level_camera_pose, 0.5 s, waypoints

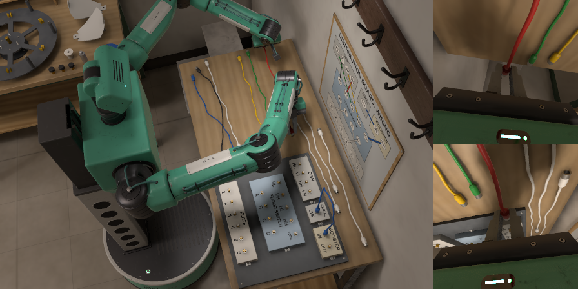R 157 1483 895, 9 89 -45, 98 0 19, 14. L 72 1483 1325, -9 88 46, -98 0 -19, 14. Base. Camera 1542, -7 87 49, 100 9 0
R539871474509589455598500519014 L518871581491588546402500481014 B500500500

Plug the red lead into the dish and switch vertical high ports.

R537853462505600493599496515000 L522853564496600507402497482000
